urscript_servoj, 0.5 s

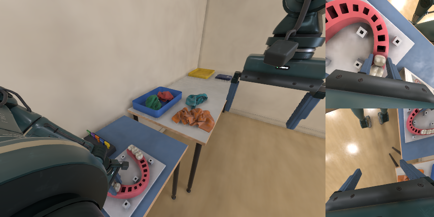R joints 125 11 -94 80 -56 98 -110, 417 6 493, 0 0 -100, 0 100 0, 110. L joints 3 100 -61 128 62 -30 158, 206 379 66, 7 -16 -98, -91 -42 1, 37. Torso joints 435. Base. Camera 103 52 645, 70 49 -52, 58 -82 0
servoj([2.1877, 0.1870, -1.6457, 1.3962, -0.9790, 1.7152, -1.9112]) # right
rq_move(0) # right
servoj([0.0581, 1.7523, -1.0676, 2.2263, 1.0773, -0.5293, 2.7537]) # left
rq_move(168) # left
set_torso([0.435])
set_base([0.000, 0.000, 0.0000])

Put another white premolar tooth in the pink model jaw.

servoj([0.0692, 1.8137, -1.0562, 2.2700, 1.1275, -0.5240, 2.7366]) # left
rq_move(165) # left
set_base([0.000, 0.000, 0.0001])
